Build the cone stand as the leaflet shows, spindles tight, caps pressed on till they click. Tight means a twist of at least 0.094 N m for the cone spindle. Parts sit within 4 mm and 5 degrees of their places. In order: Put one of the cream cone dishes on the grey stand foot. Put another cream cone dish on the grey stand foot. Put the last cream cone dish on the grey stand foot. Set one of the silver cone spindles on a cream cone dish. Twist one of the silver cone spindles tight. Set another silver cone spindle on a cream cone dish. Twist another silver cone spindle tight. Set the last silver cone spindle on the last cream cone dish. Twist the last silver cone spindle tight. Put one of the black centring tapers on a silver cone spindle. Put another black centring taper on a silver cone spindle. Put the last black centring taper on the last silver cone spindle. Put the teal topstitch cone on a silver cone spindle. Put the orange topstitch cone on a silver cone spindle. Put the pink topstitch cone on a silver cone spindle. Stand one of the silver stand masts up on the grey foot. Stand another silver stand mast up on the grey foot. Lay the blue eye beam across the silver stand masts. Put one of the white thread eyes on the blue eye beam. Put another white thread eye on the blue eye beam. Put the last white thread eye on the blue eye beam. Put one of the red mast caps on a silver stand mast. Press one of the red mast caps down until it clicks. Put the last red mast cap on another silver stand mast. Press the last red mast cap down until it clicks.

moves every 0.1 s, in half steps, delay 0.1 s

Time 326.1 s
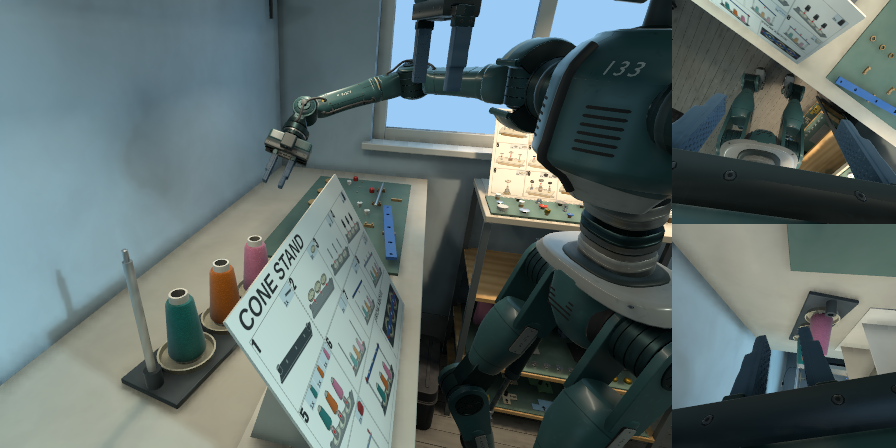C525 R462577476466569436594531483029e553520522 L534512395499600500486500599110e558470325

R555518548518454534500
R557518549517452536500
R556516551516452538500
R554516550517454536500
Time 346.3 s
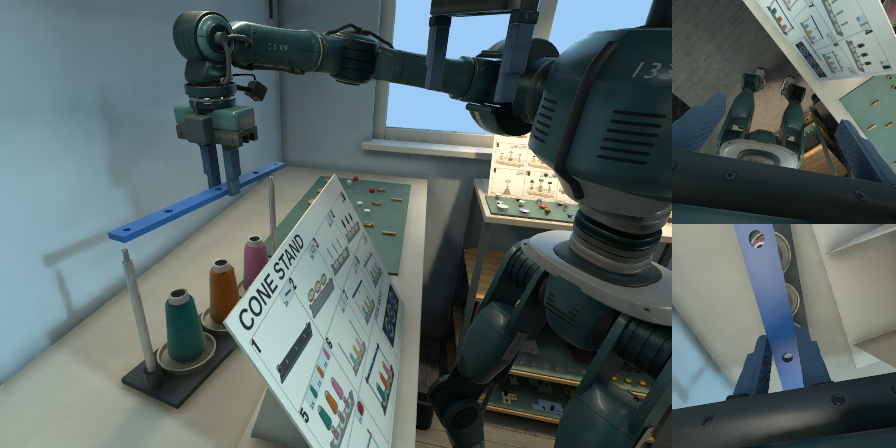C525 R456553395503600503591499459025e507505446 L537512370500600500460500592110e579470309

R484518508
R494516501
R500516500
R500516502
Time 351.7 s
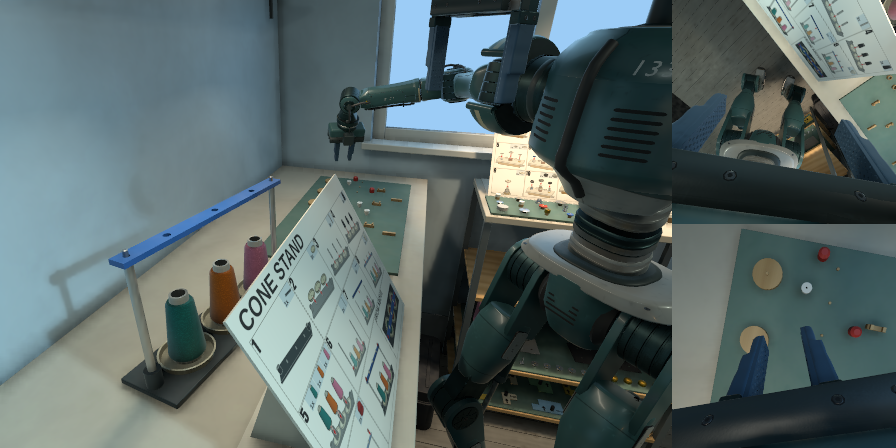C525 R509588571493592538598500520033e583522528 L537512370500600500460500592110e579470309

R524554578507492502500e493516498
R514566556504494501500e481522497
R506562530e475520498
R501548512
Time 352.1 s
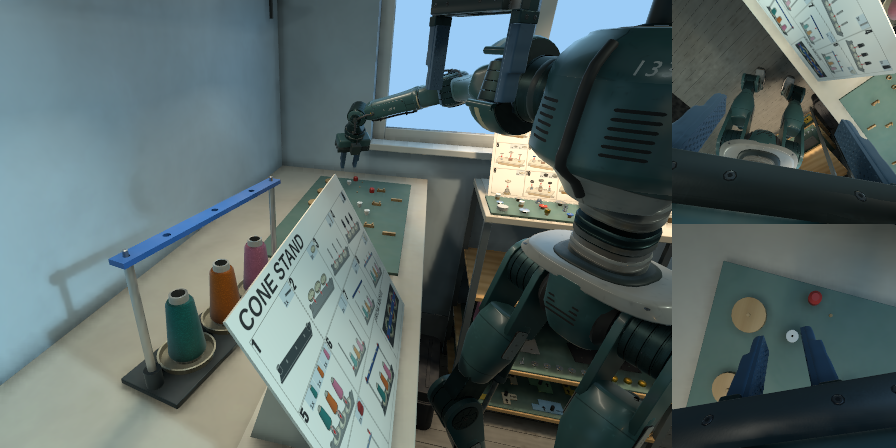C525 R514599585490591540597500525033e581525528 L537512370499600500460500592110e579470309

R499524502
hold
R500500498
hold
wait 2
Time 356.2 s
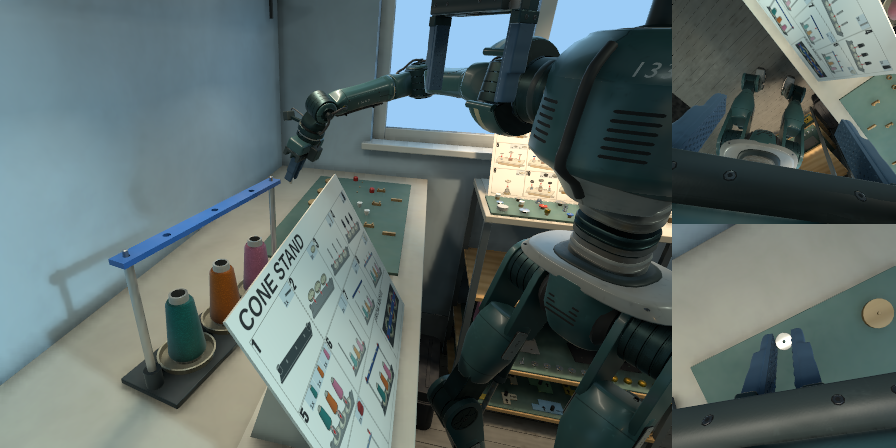C525 R470583500462591519544499590016e556519523 L537512370499600500460500592110e579470309

R461470396500472500500
R463468396500472500500
R466468393498470500500
R468468391498470500500
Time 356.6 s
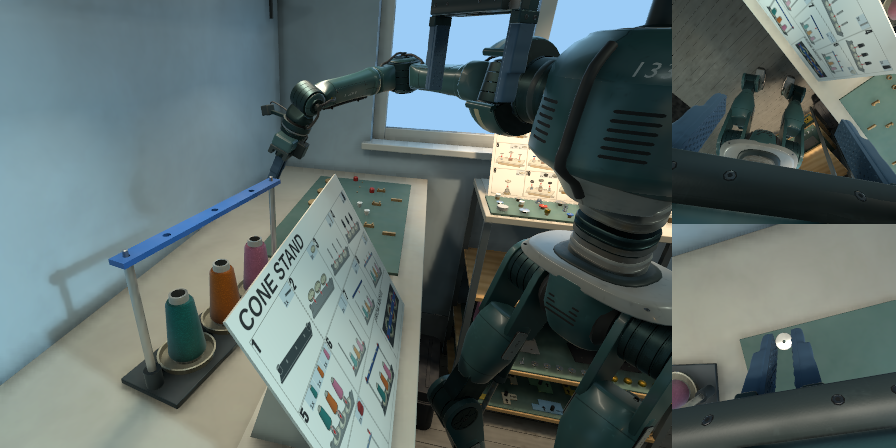C525 R462577481460591512527499596016e543515517 L537512370500600499460500592110e579470309

R470468392500472500500e440478451
R470466392500472500500e443470448
R472466392500470500500
R472468392500470500500
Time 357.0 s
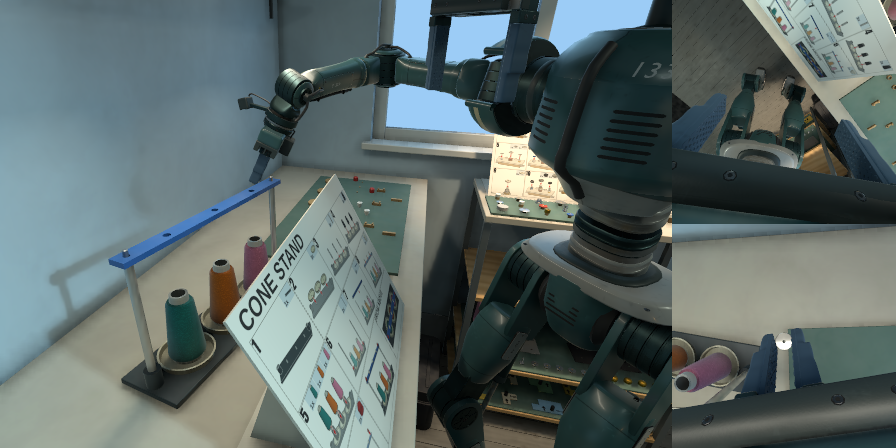C525 R455569455458591502503500600016e530511507 L537512370500600499460500592110e579470309

R474470389498472500500
R474468389498472500500
R478468392500470500500
R480468391500470500500
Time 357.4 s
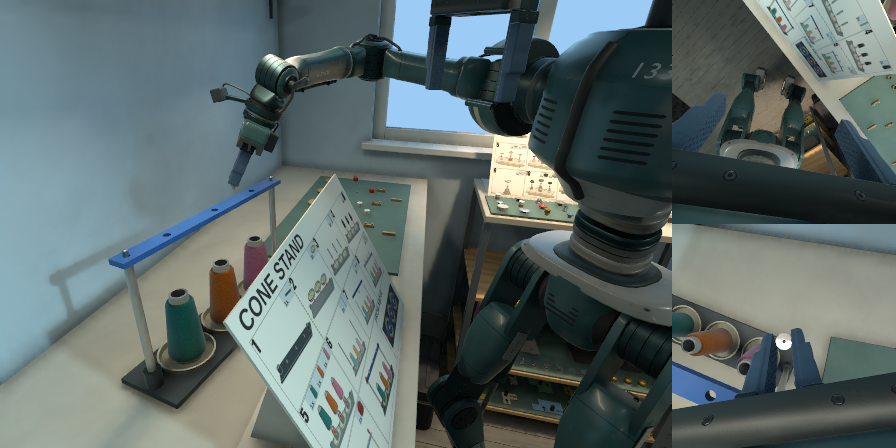C525 R449562431459591492482500598016e519506493 L537512370500600499460500592110e579470309

R484468389500472500500
R486468388500472500500
R488468389498472500500e475482418
R489468391498472500500
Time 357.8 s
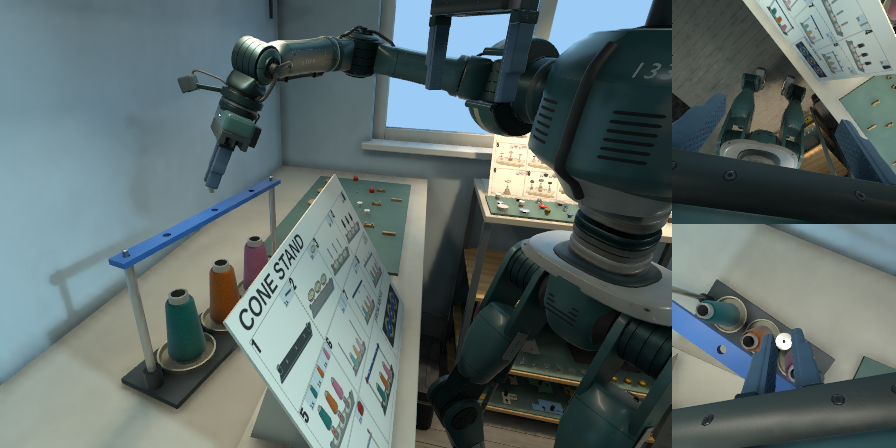C525 R445555407462591484461500592016e511504476 L537512370500600499460500592110e579470309

R488466389500470502500
R488470389500470500500
R488480396500474500500
R490492404498476500500
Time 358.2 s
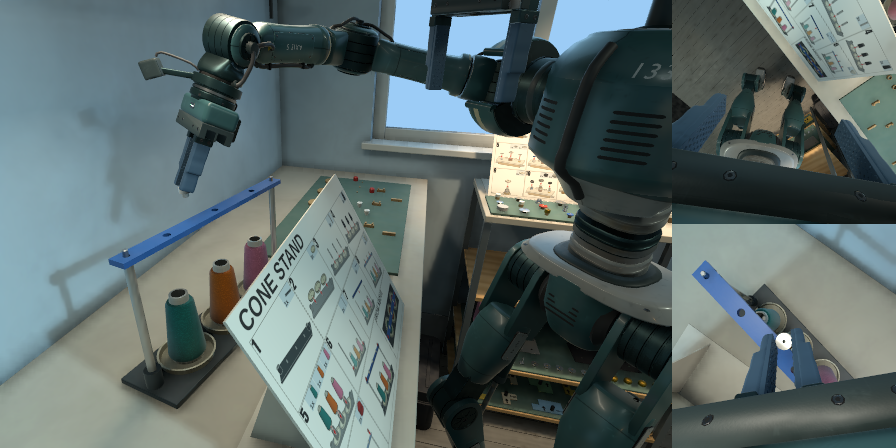C525 R443548384466591476442500581016e508501456 L537512370500600499460500592110e579470309

R494516436499484502500
R497530472500492502500
R499526494
hold
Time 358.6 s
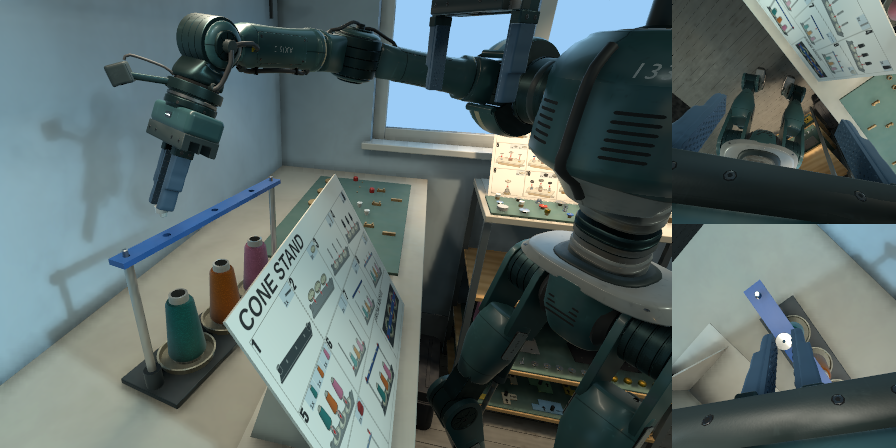C525 R441550370469591472432500574016e507504442 L537512370500600500460500592110e579470309

hold
hold
R499512504498500499500
R500524506
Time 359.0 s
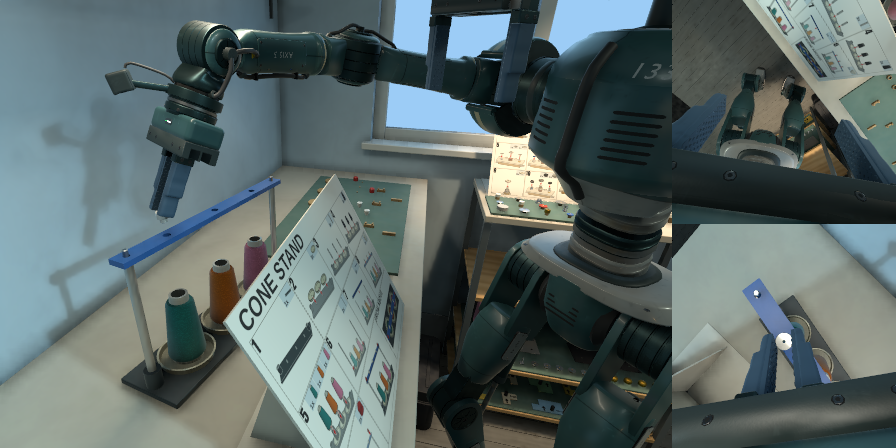C525 R441551370469591471432500573016e507505442 L537512370500600500460500592110e579470309

R501526504498500499500
R500518500498500500500
R500514500
R500514500
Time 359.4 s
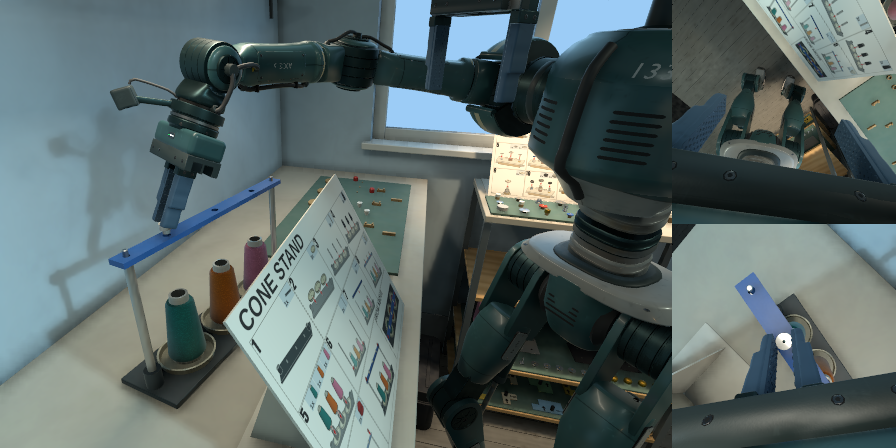C525 R441556370469590470432501573016e507507443 L537512370500600500460500592110e579470309

R500510500
hold
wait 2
R500500500500500500511
hold
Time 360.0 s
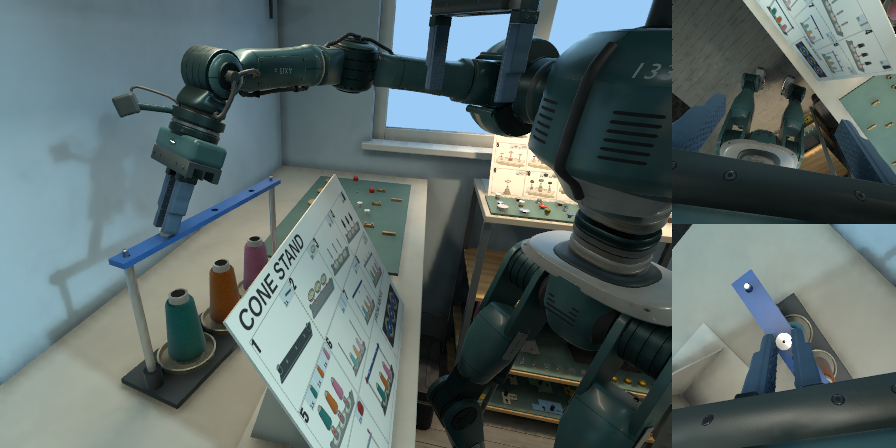C525 R441558370469590470432501573016e507508444 L537512370500600500460500592110e579470309

hold
hold
hold
hold
R509482510502500500507
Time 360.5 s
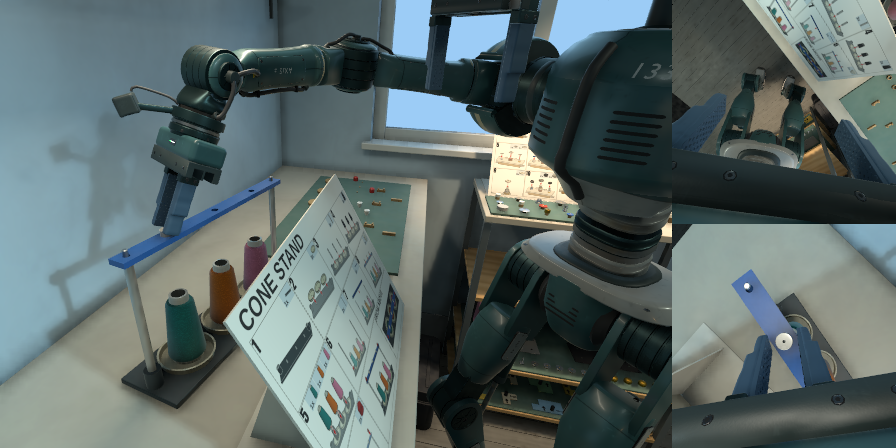C525 R441558370469590470432501573027e507508444 L537512370500600500460500592110e579470309

R519468524
R534466551501500498500
R550476574503500495500
R560484588507500494500
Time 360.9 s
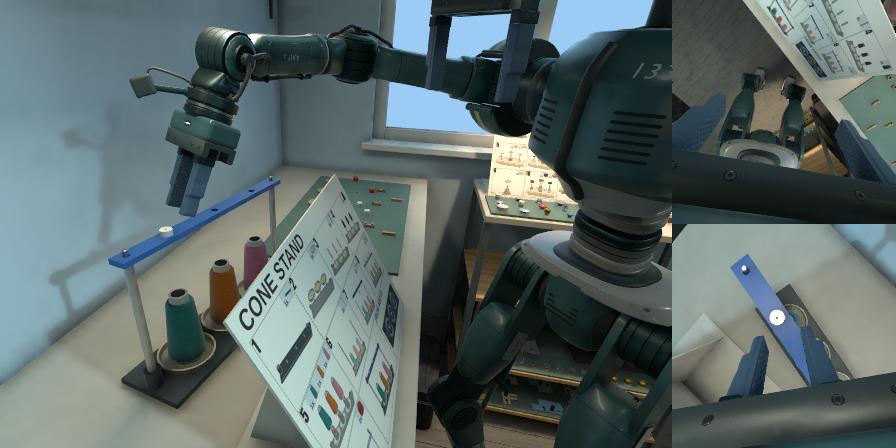C525 R447552378470591471432501573034e507505451 L537512370500600500460500592110e579470309

R563488591507500494500
R563492593506500492500
R563496593506500492500e530494591
R561502594506500492500e535498588
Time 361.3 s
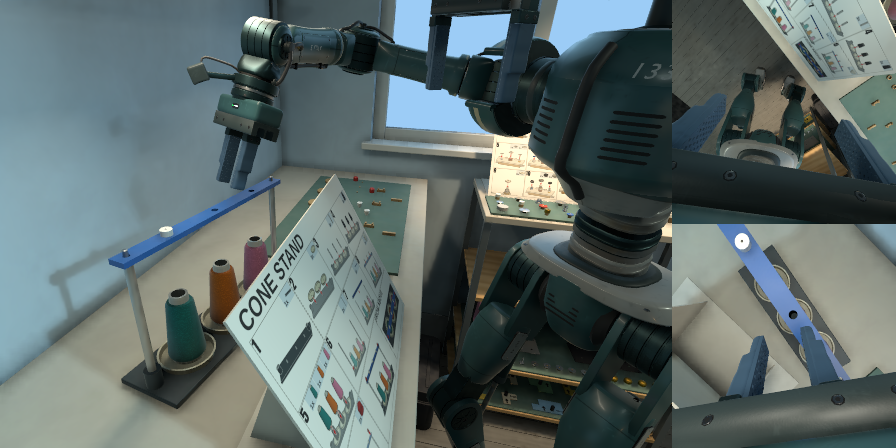C525 R460550397474593475432501573034e511502473 L537512370500600500460500592110e579470309

R559506594504500493500e541504589
R558510597506500492500
R556512597507500494500
R554518598507500494500
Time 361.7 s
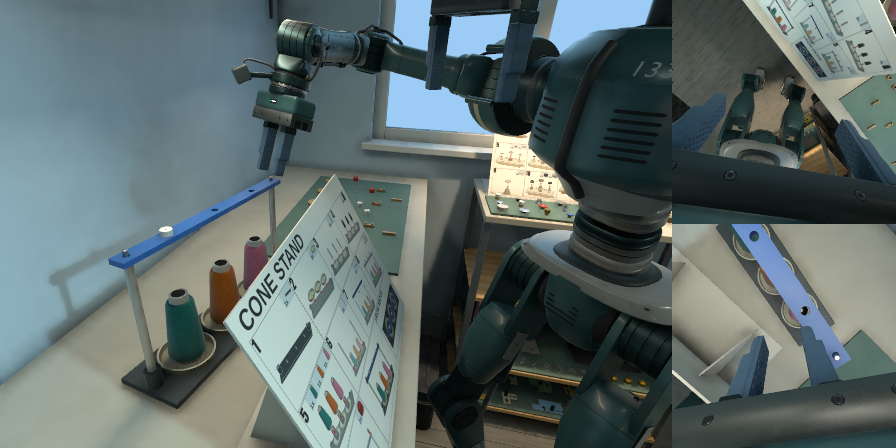C525 R473551417478595479432501574034e519503492 L537512370500600500460500592110e579470309

R552522596506500492500
R552524598506500492500
R552528598506500492500
R548530597507500494500
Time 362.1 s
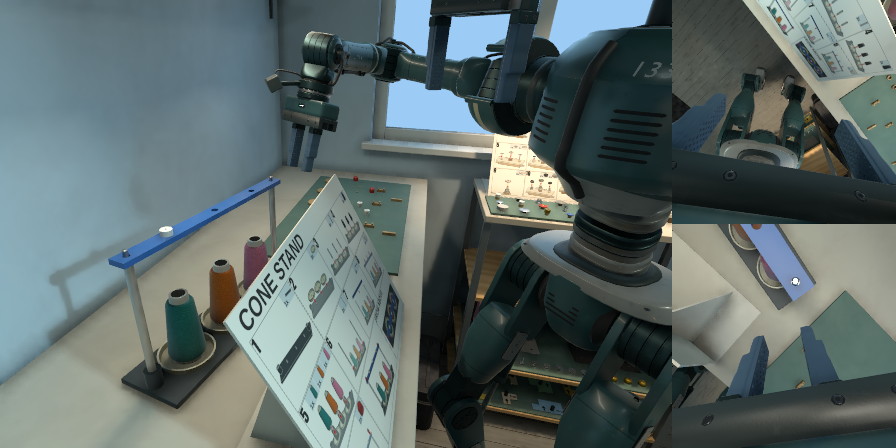C525 R483555435481597482432501574034e532509508 L537512370500600500460500592110e579470309

R546534598507500494500
R546536598507500494500
R546538598506500492500
R543538594506500492500e582538531
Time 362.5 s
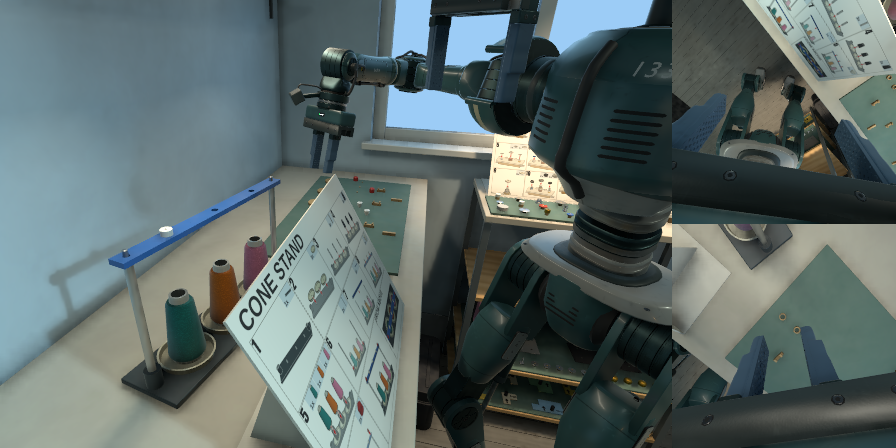C525 R494563458486598486432500574034e549516520 L537512370500600500460500592110e579470309

R541542597507500494500e583534526
R539544595505500495500e584530520
R539546595507500494500
R537546594507500494500
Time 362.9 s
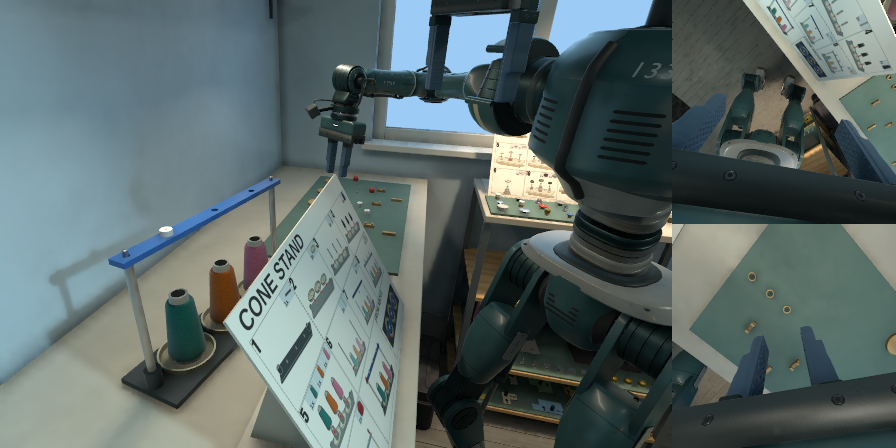C525 R502571476489599489432501573034e568523526 L537512370500600500460500592110e579470309

R537548596507500494500
R535548594505500495500e560512501
R533550595505500495500e553512499
R532552593507500494500e545504499
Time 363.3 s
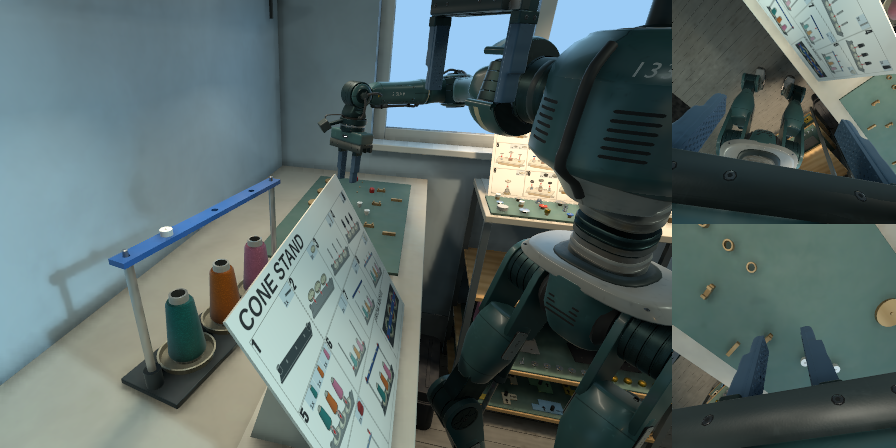C525 R510583499493600493432500573034e583526528 L537512370500600500460500592110e579470309

R530552593507500494500e532502498
R530552593505500495500e526502497
R528552592505500495500e518504497
R527552590507500494500e514502498
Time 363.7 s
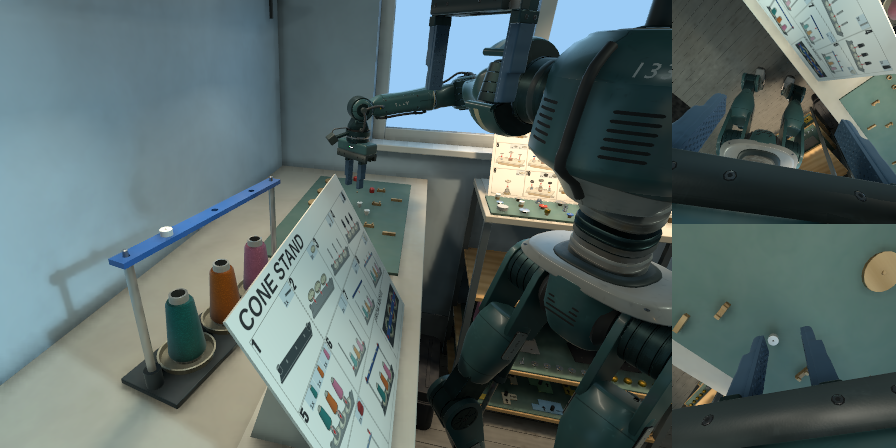C525 R515593516497600496432500573034e591527527 L537512370500600500460500592110e579470309

R523548581505500497500e506506499
R516542556503500497500
R509536529
R502522510
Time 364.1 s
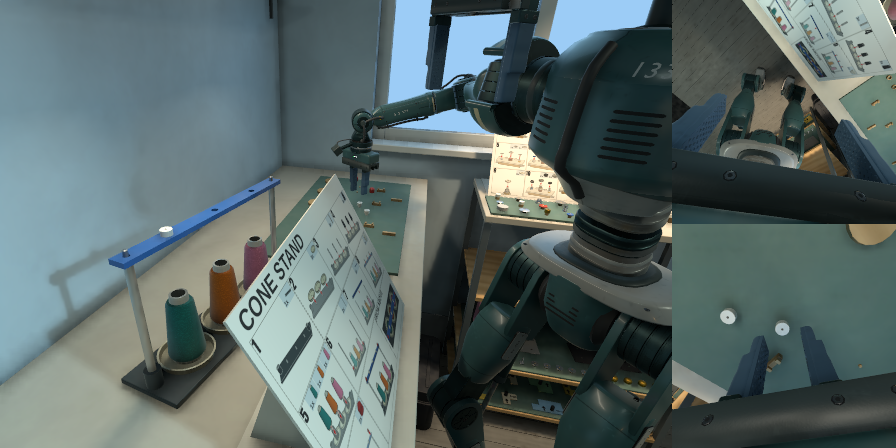C525 R521605533500600499432501573034e592528527 L537512370499600500460500592110e579470309

hold
hold
hold
R503516495
R504532493
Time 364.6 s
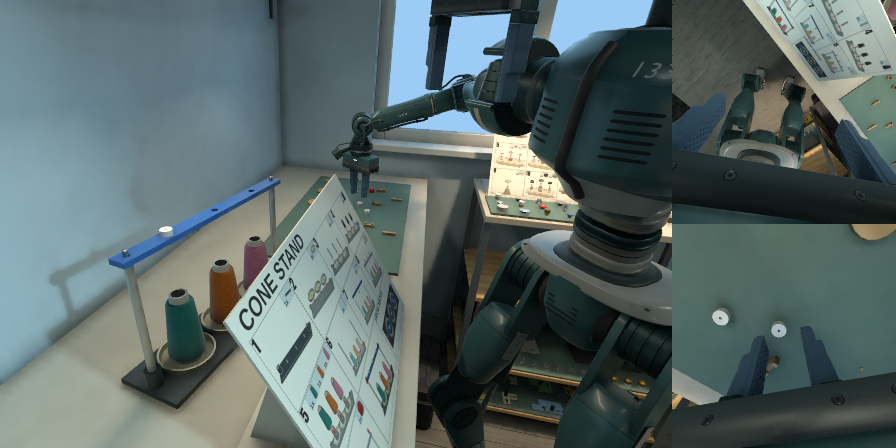C525 R521606534500600500432500573034e591528527 L537512370500600500460500592110e579470309

R505536495
R501530498e496510499
R500516498
hold
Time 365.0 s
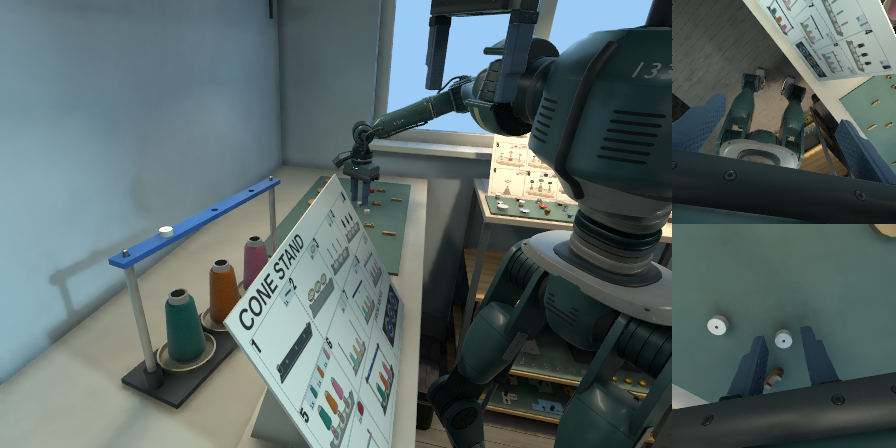C525 R521613533500600500432500574034e590529527 L537512370500600500460500592110e579470309

R502500500
R502500500500500500475
hold
hold
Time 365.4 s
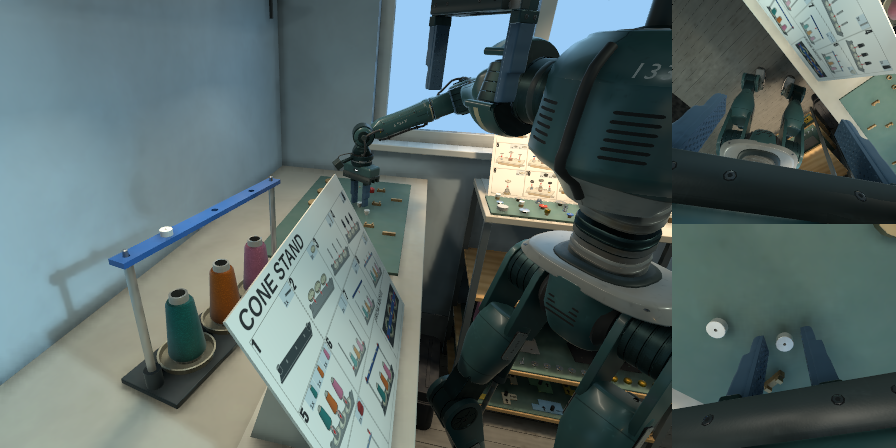C525 R522614533500600500432500574031e590529527 L537512370500600500460500592110e579470309

hold
hold
hold
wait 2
R494480491
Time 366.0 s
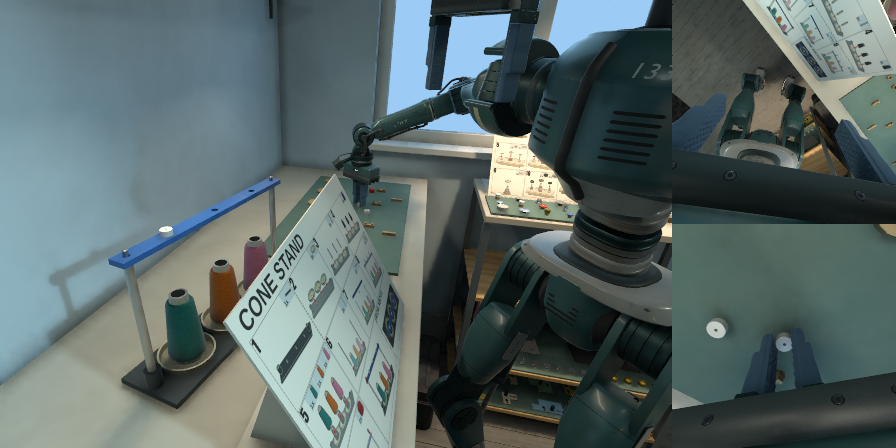C525 R522614533500600500432500574016e590529527 L537512370500600500460500592110e579470309

R488460476
R475446453
R466440432e484494502
R459434422500500500500e469496502
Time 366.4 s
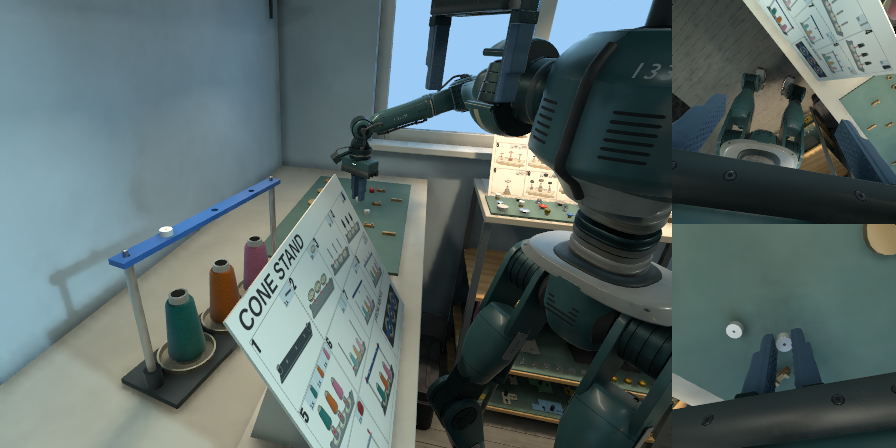C525 R519607527500600500432500574016e590527527 L537512370500600500460500592110e579470309

R457434420e461496502
R458436418
R458438418
R458438418
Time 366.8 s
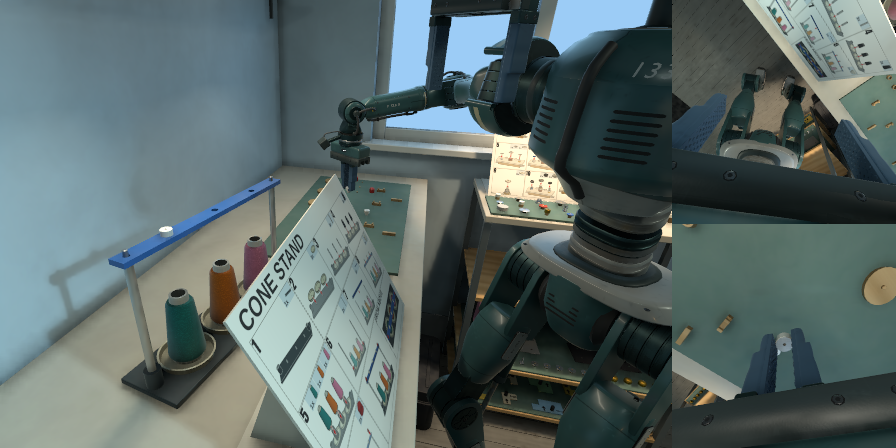C525 R510592510500600500432500573016e582526528 L537512370500600500460500592110e579470309

R458438416
R457440414
R455442414
R455444414499502502500
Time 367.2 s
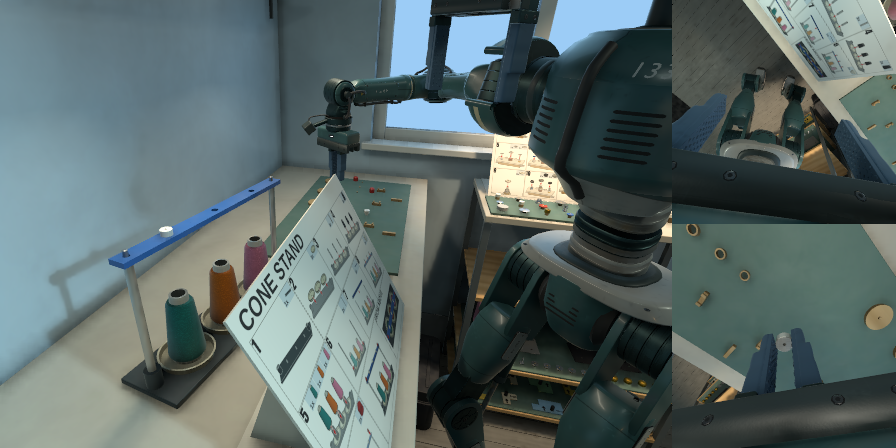C525 R502579493501600500432500573016e568522526 L537512370500600500460500592110e579470309

R455444412
R456448410
R454450409
R454452409
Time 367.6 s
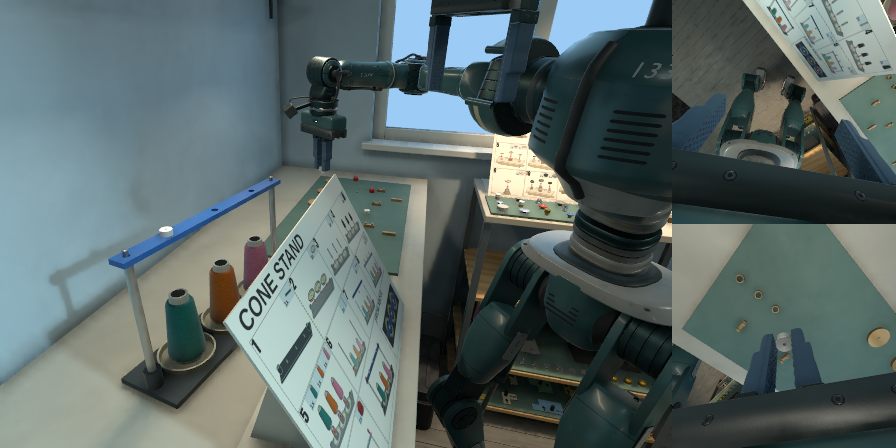C525 R492567474500600500433500574016e550517521 L537512370499600499460500592110e579470309

R454454409e419460442
R454458409e424456437
R453460407
R455466404
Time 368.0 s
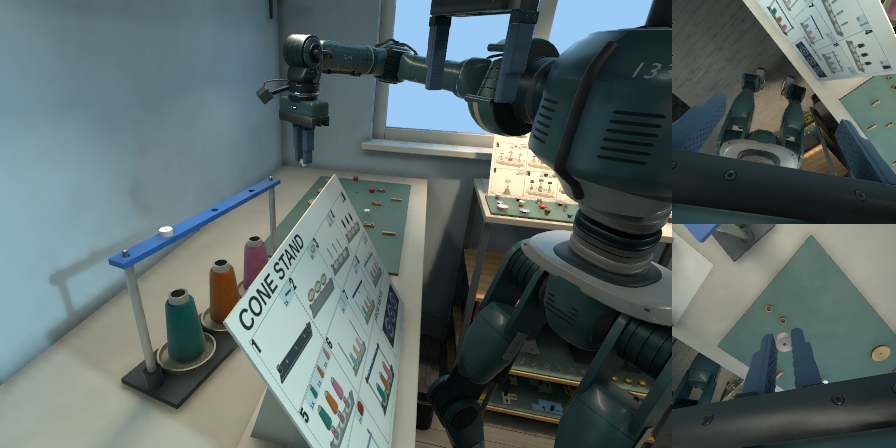C525 R482557455500600500433500574016e533508509 L537512370500600499460500592110e579470309

R452470403
R452474403
R452478401
R452484401
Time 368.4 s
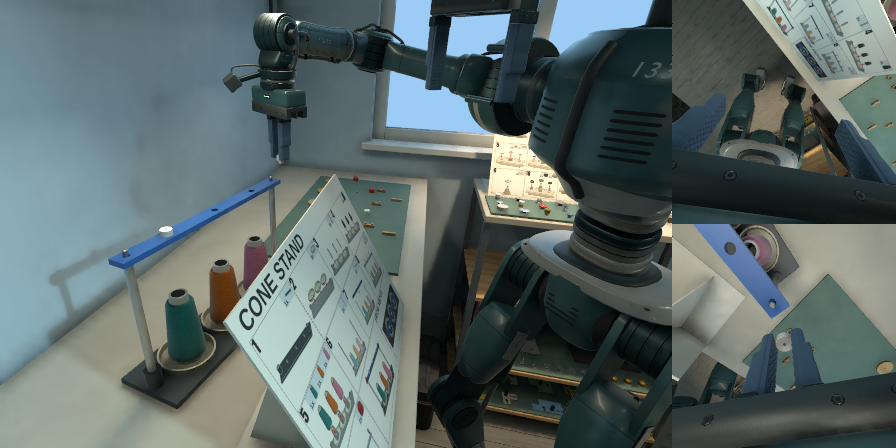C525 R472550434501600500433500574016e519502491 L537512370500600499460500592110e579470309

R450490401e461482395
R450498401e468488391
R450502401
R453508405
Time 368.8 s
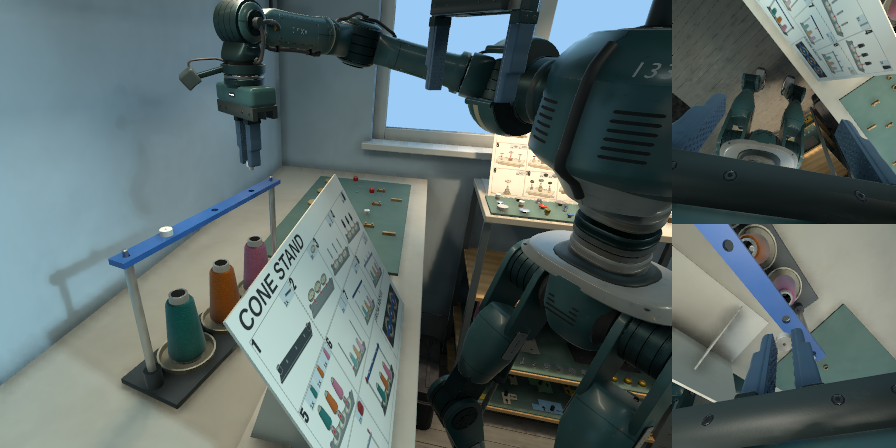C525 R462547413501600500433500574016e510498468 L537512370500600499460500592110e579470309

R457512414
R467520436
R481524466
R491516488
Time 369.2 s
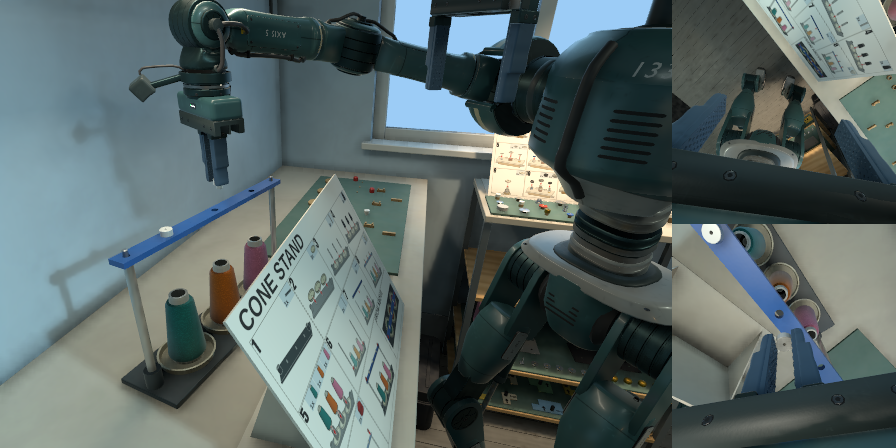C525 R453549395501600500433500574016e508501444 L537512370500600499460500592110e579470309

hold
hold
hold
hold
hold
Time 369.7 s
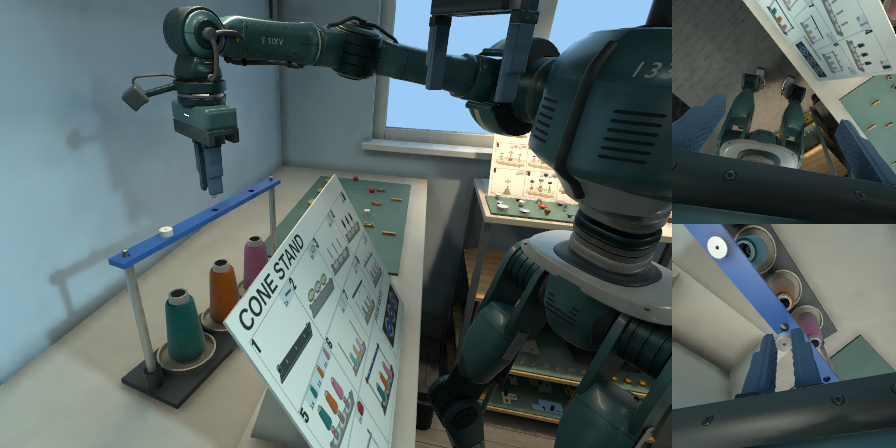C525 R452552393500600500433500574016e508502442 L537512370500600500460500592110e579470309

R499500502
hold
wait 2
R500514500499498496500
R500526500499498494500
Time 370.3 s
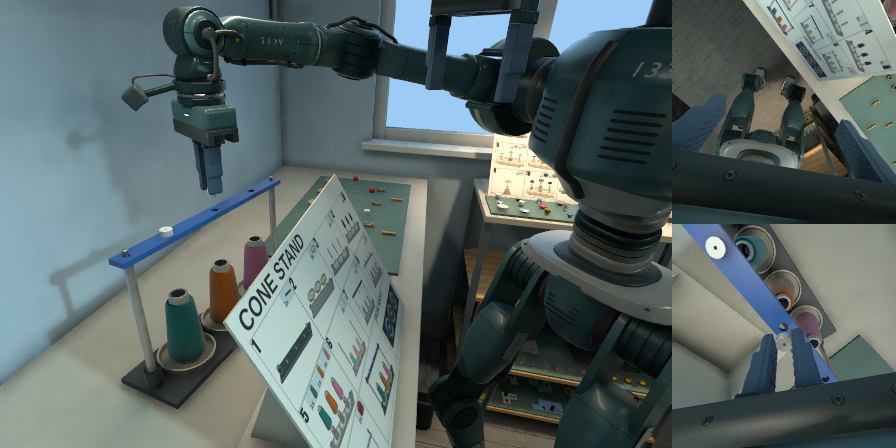C525 R451552393500600500433500574016e508502442 L537512370500600500460500592110e579470309

R500526498
R500518498
R500516500
R500516500
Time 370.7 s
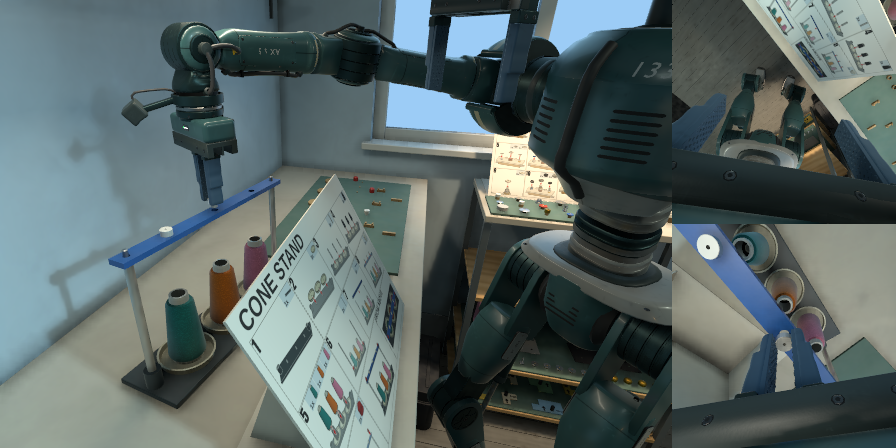C525 R451556393502600499432502573016e507505441 L537512370500600500460500592110e579470309

R500510500
hold
hold
hold
hold
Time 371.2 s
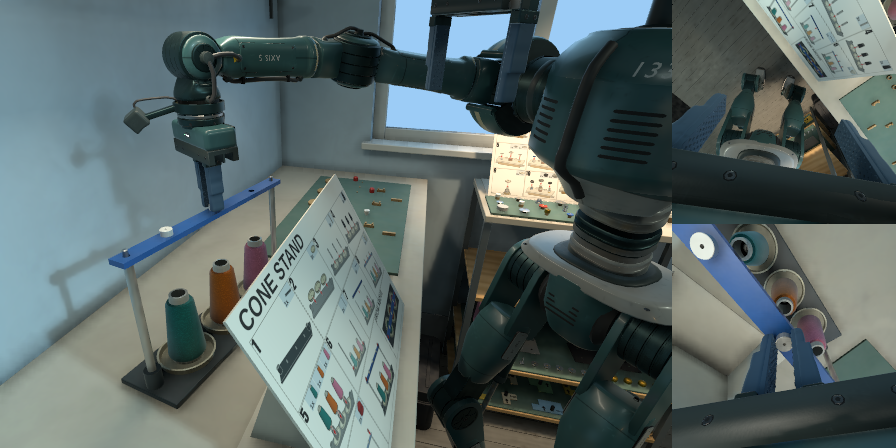C525 R451559393502600500432502573016e507506441 L537512370500600500460500592110e579470309

R500500500500500500511
hold
hold
hold
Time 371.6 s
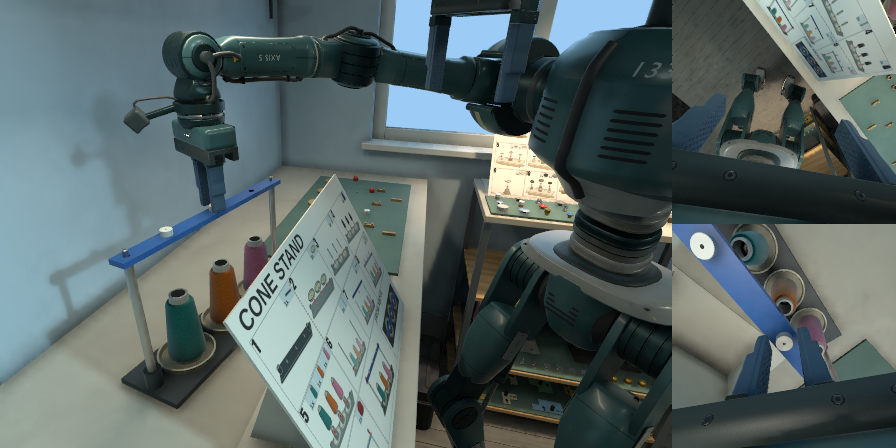C525 R451559393502600499432502573027e507506442 L537512370500600500460500592110e579470309

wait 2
R507482511500500500507
R515466525
R528464555
R545474577
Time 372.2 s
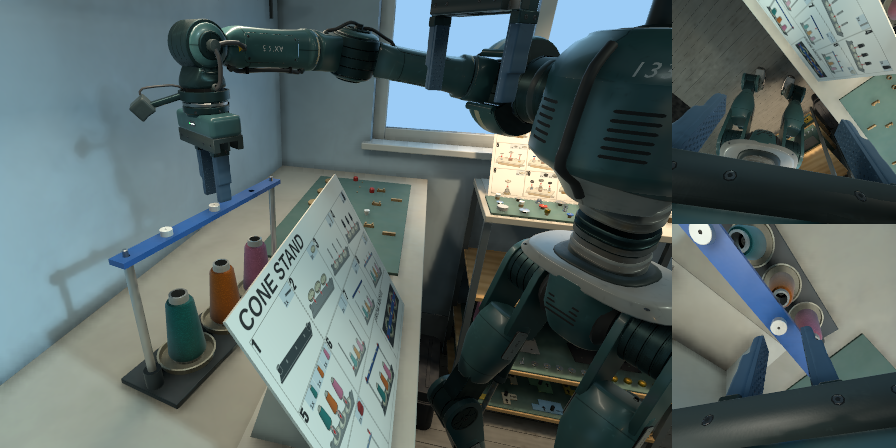C525 R453555395502600500432502573034e507504446 L537512370500600500460500592110e579470309

R553482594
R556488597
R556494597
R556502597e542500607
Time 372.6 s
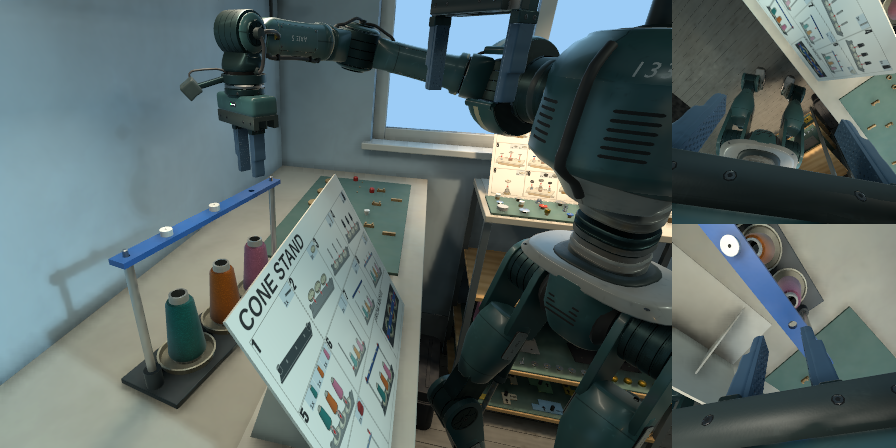C525 R465551416502600499432502573034e510501471 L537512370500600500460500592110e579470309

R556508597500502500500
R558514597
R556522597502500500500
R555528595
